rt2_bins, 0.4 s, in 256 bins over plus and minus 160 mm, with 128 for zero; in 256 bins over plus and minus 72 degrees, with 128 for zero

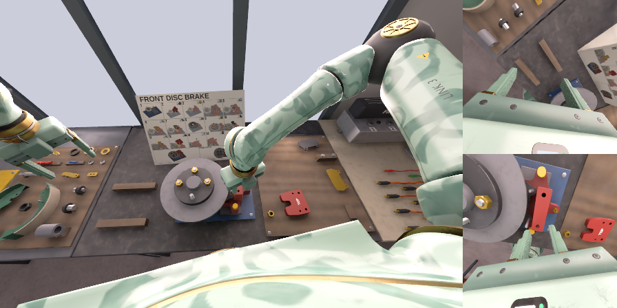R 310 -86 140, 0 1 -100, 26 -97 -1, 36. L 430 368 245, 0 0 -100, 53 -85 0, 89. Base. Head -12 54. Camera 117 -15 601, 57 -12 -81, -21 -98 0

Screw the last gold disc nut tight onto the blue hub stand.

0 82 66 108 129 129 198 171 128 128 128 128 128 128 48 128 128 128 128 128
